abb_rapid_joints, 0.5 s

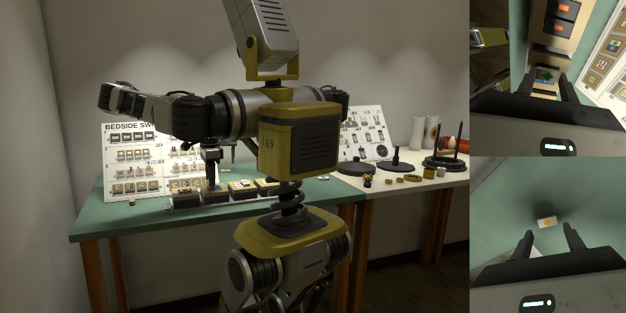R joints 92 13 -112 53 -75 74 68, 577 -120 56, 0 0 -100, -51 -86 0, 59. L joints 99 29 -109 128 87 -74 -5, 298 75 81, 0 0 -100, 98 -22 0, 44. Torso joints 422. Base. Camera -608 460 429, 85 -45 -26, -47 -88 -2
T_ROB_R: MoveAbsJ [91.9,13.4,-111.7,53.0,-75.1,74.5,68.1], vmax, fine, tool0;
T_ROB_R: g_MoveTo 59.1;
T_ROB_L: MoveAbsJ [99.3,29.1,-109.3,128.1,87.4,-73.6,-4.6], vmax, fine, tool0;
T_ROB_L: g_MoveTo 44.1;
Set_torso [422.4];
Set_base [0.0,0.0,0.0];

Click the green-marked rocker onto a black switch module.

T_ROB_R: MoveAbsJ [91.8,13.4,-111.8,53.1,-75.3,74.3,68.1], vmax, fine, tool0;
T_ROB_L: MoveAbsJ [98.5,29.2,-110.0,128.1,86.2,-73.2,-4.5], vmax, fine, tool0;
T_ROB_L: g_MoveTo 33.0;
